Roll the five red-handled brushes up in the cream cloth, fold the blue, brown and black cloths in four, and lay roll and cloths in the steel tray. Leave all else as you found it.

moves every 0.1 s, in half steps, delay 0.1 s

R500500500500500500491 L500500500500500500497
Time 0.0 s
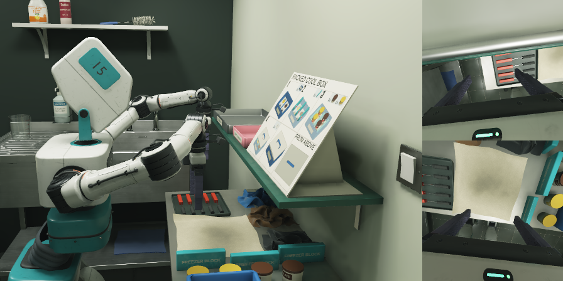C514 R490629566500600500514500401128e469573494 L495620674500600500515500401128e424570692

R497504484500510500500 L486508493500494500500
R494508460500524500482 L464518483500484500494
R490510445500532500500 L452526475500478500500
R488512443500534500494 L455528471500478500500
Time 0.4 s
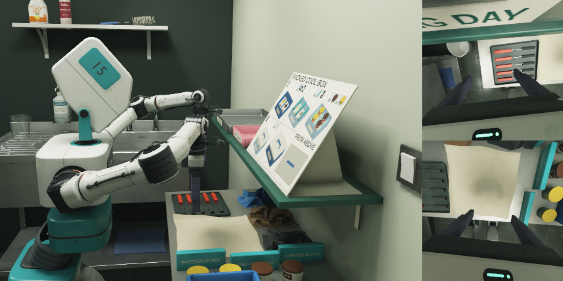C514 R489631559500600500499500400110e467574487 L489623671500600500524500403122e419571696

R489514449500534500500 L470530474500474500500
R490514461500532500494 L490528480498470500497
R492512471500530502500 L501524484498466500500
R493510475498530502493 L503522485498466500500
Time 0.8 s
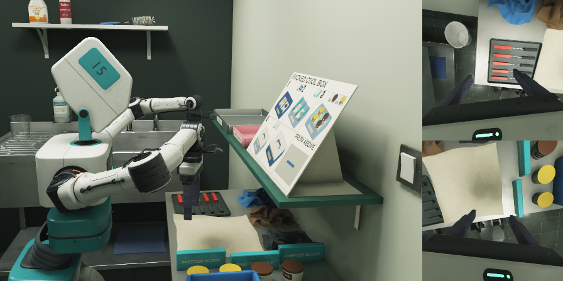C514 R487634550501600501478501403098e464575480 L485628666501600500542500409119e417573697

R493510475498532500500e486496481 L503520485500466500500e505494495
R493510477500532500494 L505520485500466500496
R492512479500532500500 L505518485500466500500
R494512481500532500494 L503520485500466500500
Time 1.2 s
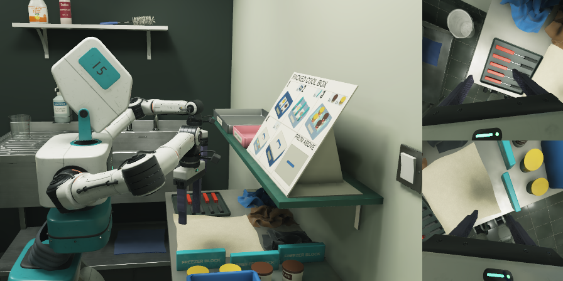C514 R485636545500600500455500411085e461575475 L486633663501600500564500423115e418572696

R494510483500530500500 L503520487500466498500
R494510483500530500493 L505520487500466498496
R495510485500530500500 L506520489500466500500
R495510485500532500494 L506520489500466500500
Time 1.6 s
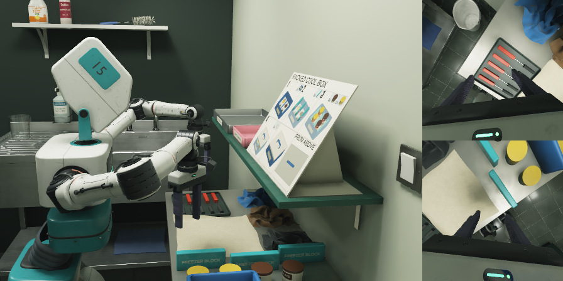C514 R484638541500600500435500424072e459577471 L487637660501600500582499443111e420573696

R495512485500532500500 L505520487500466498500e505496495
R495512485500530500494 L505520487500466498497e505494493
R497512484500530500500e489498488 L508522488498466498500e507498494
R497512484500532502492 L508524488498466500500
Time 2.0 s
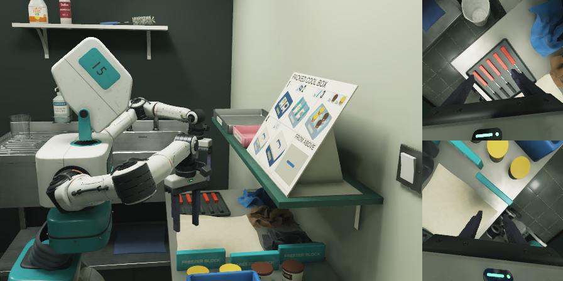C514 R483641538501600500417501444060e456577467 L488642657502600500595498469108e422572694

R497514484500532502500 L510528488500466500500
R496516482500532500492 L514530487500468498496
R496516482500534500500 L518534488500468498500
R498516482500534500492 L520538490500468498500
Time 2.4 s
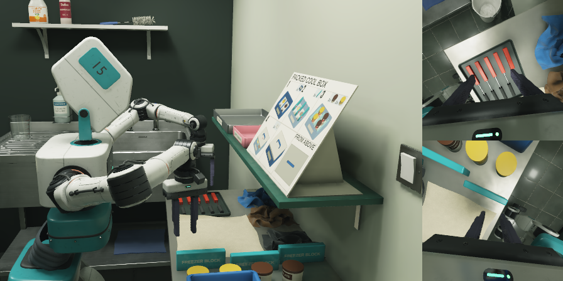C514 R482644534500600500407500463044e455578465 L491648655502600500600498491104e425573693

R499516484498532500500 L522534489500468498500
R499514486498532500500 L518528490500468498500
R500510492500524500500 L513518495500476498500
R499504496500512500500 L506508499500490498497
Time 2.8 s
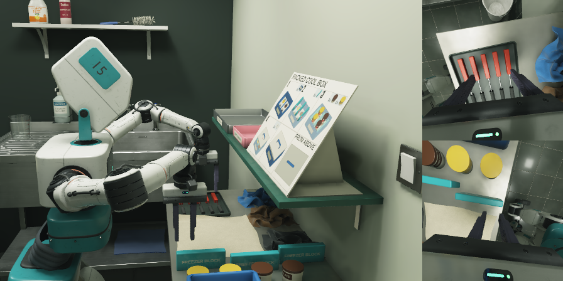C514 R482647531500600500401500488036e453580462 L495655652503600501599497516104e430575690

L500500500500498498497
L500498500500500498497
hold
L500500500
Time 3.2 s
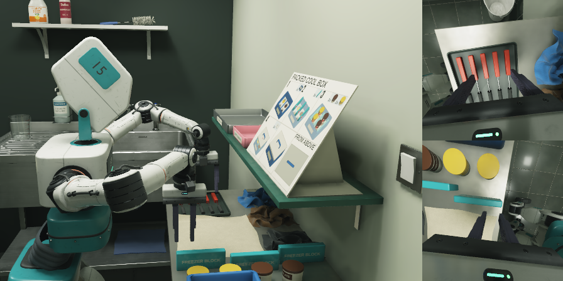C514 R482647531500600500401500490036e452580462 L495655652504600501598496517101e429575690

hold
hold
L508508498
L516518499
L520524498500500502497
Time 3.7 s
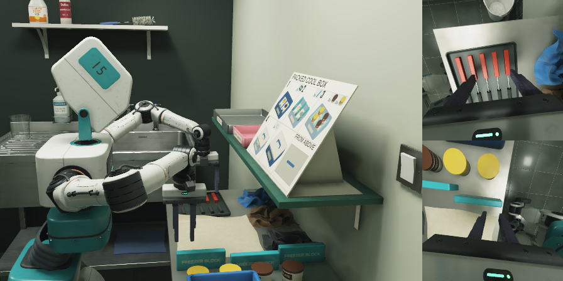C514 R482647531500600500401500490036e453580462 L496656652504600501598496517101e430575690

L516524497500500500497
L510522498e511504492
L502520500
L502516500
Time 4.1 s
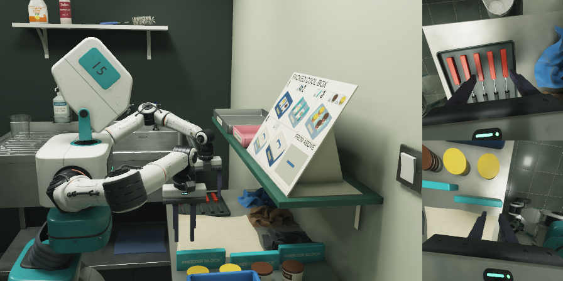C514 R482647531500600500401500489036e453581462 L499662652504600501598496517098e433577688

L500516502
L500514502
L500508500
hold
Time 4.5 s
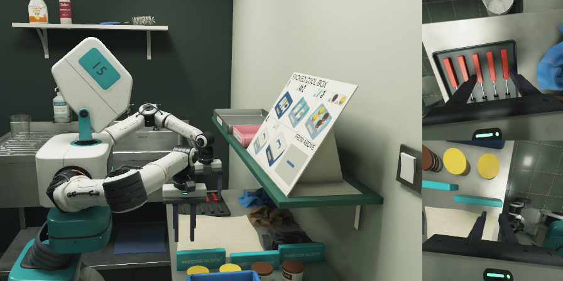C514 R482647531500600500401500489036e452581462 L499665652504600501598496517098e434578688

hold
L500500500500500500495
hold
hold
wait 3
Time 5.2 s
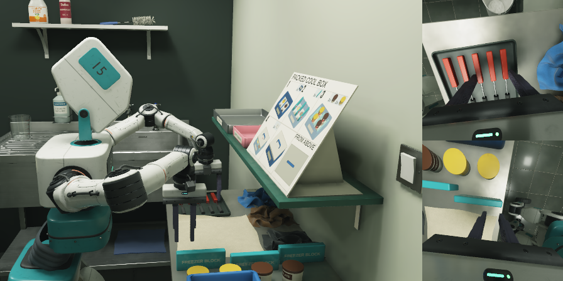C514 R482647531500600500401500489036e452581462 L499665652504600501598496517093e434578688

L500500500500500500493
L498500500
L498500500500500500494
L498500500
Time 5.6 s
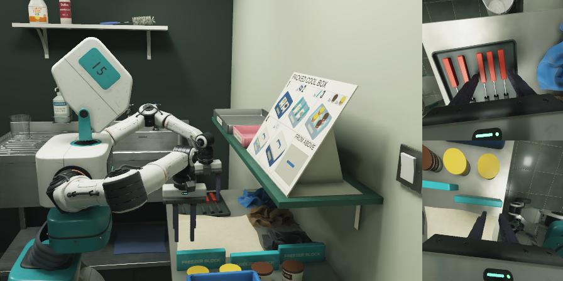C514 R482647531500600500401500489036e452581462 L499665652504600501598496517080e434578688

L496500499500500500493
L496500499
L496500499500500500494
hold
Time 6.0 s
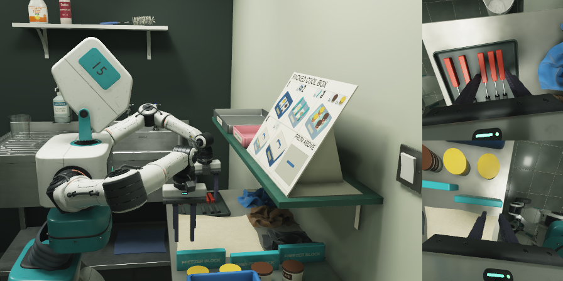C514 R482647531500600500401500489036e452581462 L498665652504600501598496517067e433578688

L498500500500500500493
L498500500
L496500499
hold
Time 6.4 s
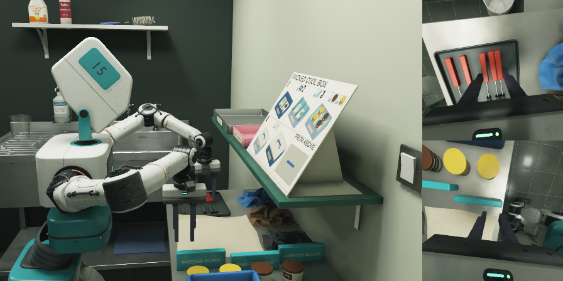C514 R482647531500600500401500489036e452581462 L498665652504600501598496517060e433578689

L500500500
hold
L500500500500500502494
L498500500
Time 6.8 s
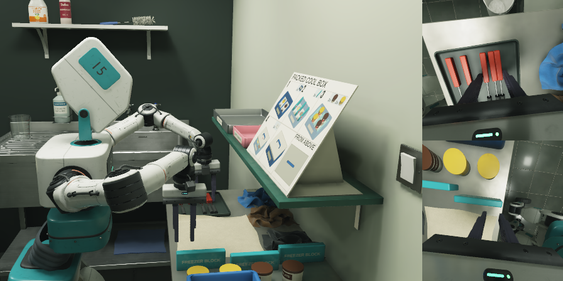C514 R482647531500600500401500489036e452581462 L498665652504600501598496517060e433578689

hold
hold
hold
hold
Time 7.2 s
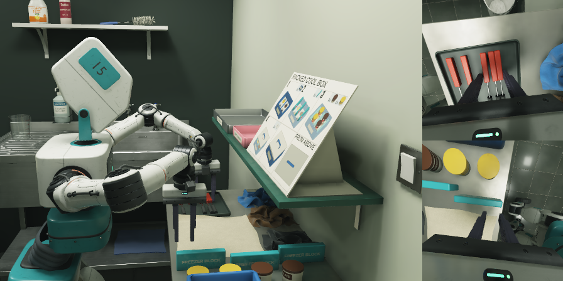C514 R482647531500600500401500489036e452581462 L497665652503600501598497517059e433578689

L500500498500500498495
hold
L498500500500500500495
hold
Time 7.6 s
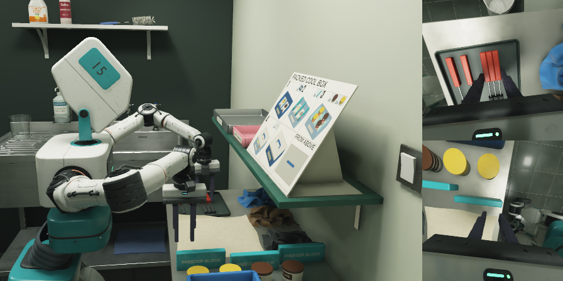C514 R482647531500600500401500489036e452581462 L497665652504600501598496517048e433578689

hold
hold
L500500500500500500492
hold
hold
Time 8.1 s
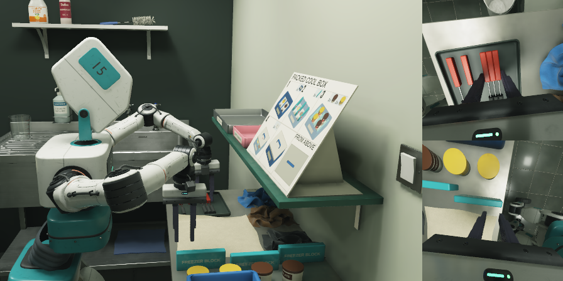C514 R482647531500600500401500489036e452581462 L497665652504600501598496517047e433578689

hold
hold
hold
hold
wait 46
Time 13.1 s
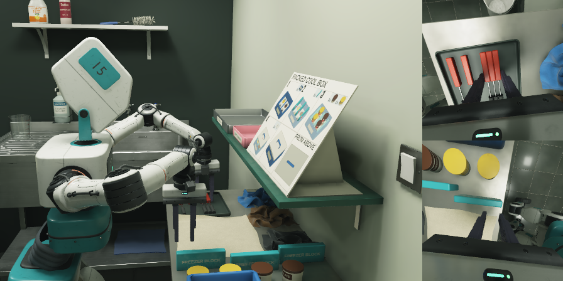C514 R482647531500600500401500489036e452581462 L497665652504600501598496517047e433578689

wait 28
L498492500
L496482499
L496472499
L494470499
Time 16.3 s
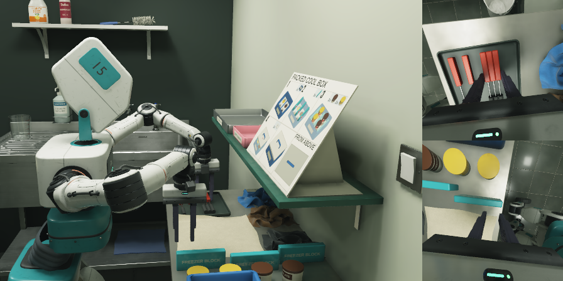C514 R482647531500600500401500489036e452581462 L497663652504600501598496517047e432577689

L494472499
L495478497
L496484489500502502500
L495490478500504502500
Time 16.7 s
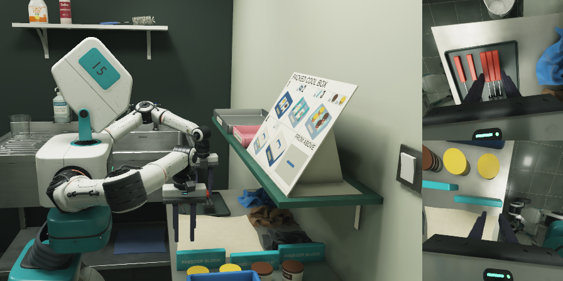C514 R482647531500600500401500489036e452581462 L496657651504600501598496517047e430575690

L498492464498504502500
L500494449e522486471
L503494434500502502500
L503494426500504502500
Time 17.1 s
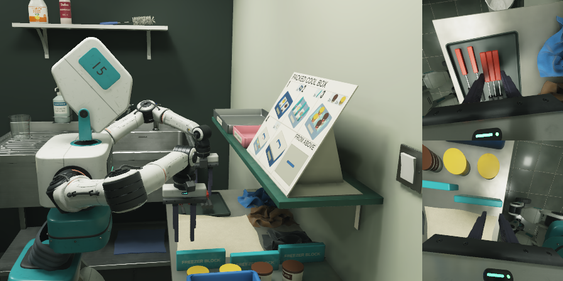C514 R482647531500600500401500489036e453581462 L495655642502600500599498515047e435572683

L504496422498504502500
L506496421498504500500
L506498423
L505500427500502502500
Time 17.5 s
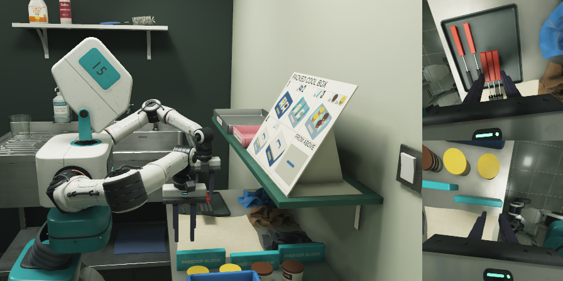C514 R482647531500600500401500489036e453581462 L496654627501600500599499512047e441571676

L508500431e528496447
L510502430e524496448
L510504429e524500448
L509508427e525506444
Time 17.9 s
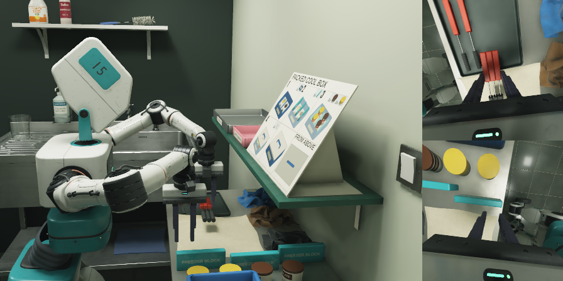C514 R482647531500600500401500489036e453581462 L498655612500600501599500511047e447571664

L509510427e523508442
L509510427e520510441
L509512435
L507514445
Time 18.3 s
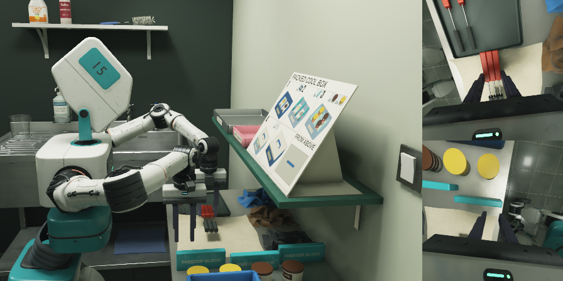C514 R482647531500600500401500489036e453580462 L500657596500600501599500511047e453573651

L506514460
L504512473
L503514485
L500516492
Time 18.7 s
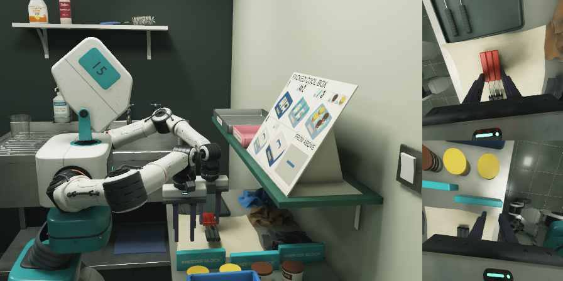C514 R482647531500600500401500489036e453580462 L501660586500600501599500511047e456576643

L500518498
L500518498
L500516500
L502514500
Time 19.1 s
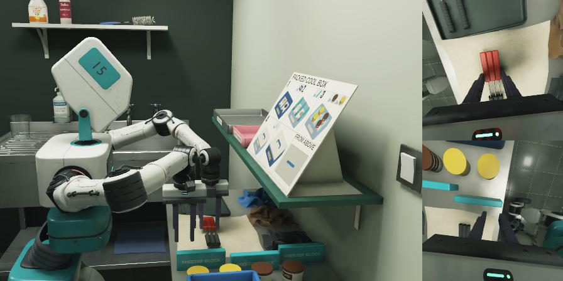C514 R482647531500600500401500489036e452580462 L501663585500600501599500511047e456578642

hold
L500502500
hold
hold
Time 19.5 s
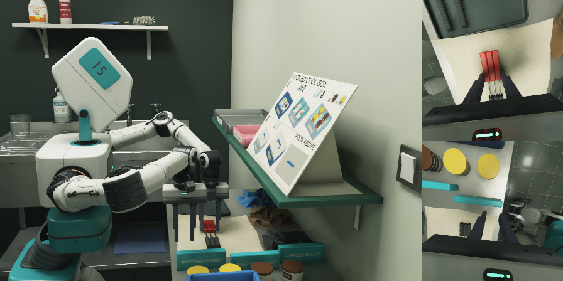C514 R482647531500600500401500489036e452581462 L502665585500600501599500511047e457579642

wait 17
L500502500500500500509
hold
L500502500500500500510
L500502500500500500506
hold
L500500500
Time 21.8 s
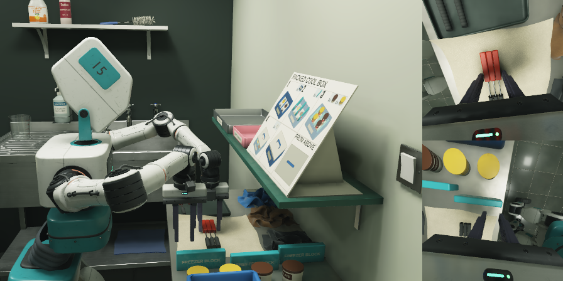C514 R482647531500600500401500489036e452581462 L502666585500600500599500511057e457579642

L500498500500500500503
hold
L500500500
hold
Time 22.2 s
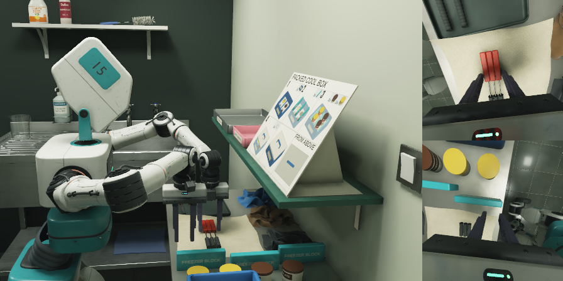C514 R482647531500600500401500489036e452581462 L502666585500600500599500511060e457579642

L500498500
L498484502
L497468507
L496460509
L496460509
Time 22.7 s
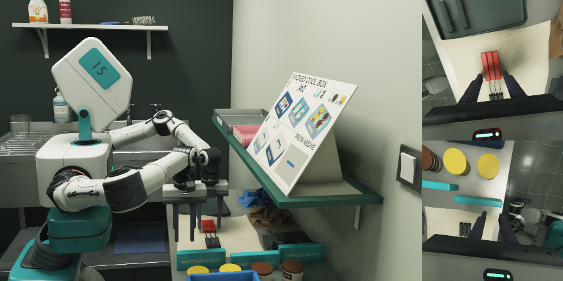C514 R482647531500600500401500489036e452581462 L501662586500600500599500511060e456577643

L497476505
hold
L500500500
hold
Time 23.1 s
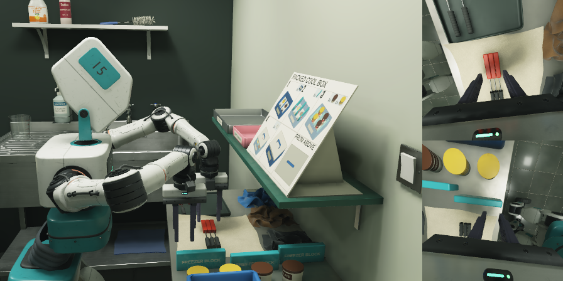C514 R482647531500600500401500490036e452581462 L501657587500600500599500511060e455574644

L499500504
L493498518
L487494533500498500500
L481490547500496500500e483480544
L479490555e478478552
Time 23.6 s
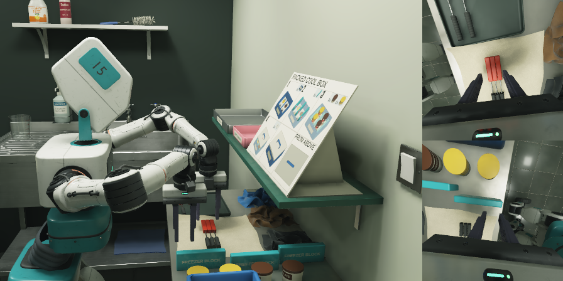C514 R482647531500600500401500489036e452581462 L499656590500600500599500512060e454573648

L476490562500496500500e475482558
L475490567e472486561
L476490568500496502500e470488560
L473490567
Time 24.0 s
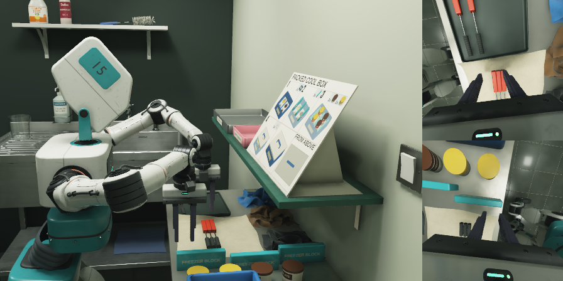C514 R482647531500600500401500489036e453580462 L494654604501600500599499514060e448569661

L475492565500498502500
L477496564500496500500
L476500562
L474502563
